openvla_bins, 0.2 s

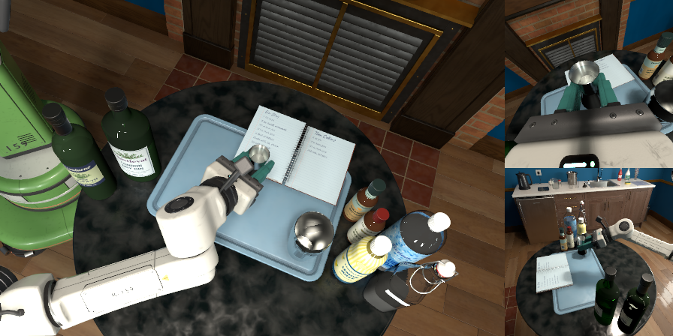R 12 -12 764, 51 -44 74, 79 58 -20, 34. Camera 884, 9 -43 -90

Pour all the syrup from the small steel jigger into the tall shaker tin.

154 142 122 127 140 154 4
